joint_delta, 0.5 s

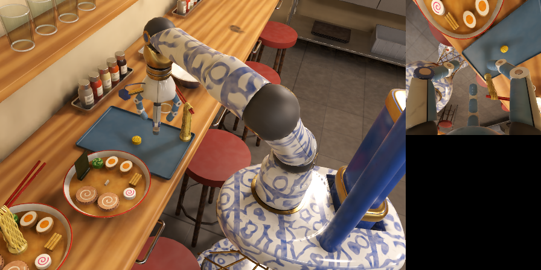R joints -61 42 -102 109 42 83 32, 426 -58 1087, 1 1 -100, 12 -99 -1, 59, tips 0 -38 146, 32 18 146, -32 18 147. Torso joints 534. Base. Camera 324 642 1721, -3 -72 -69, -99 -7 11

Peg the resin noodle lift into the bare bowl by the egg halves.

R655343555539356385141500t500500500i500500500m500500500 T498 B500500500
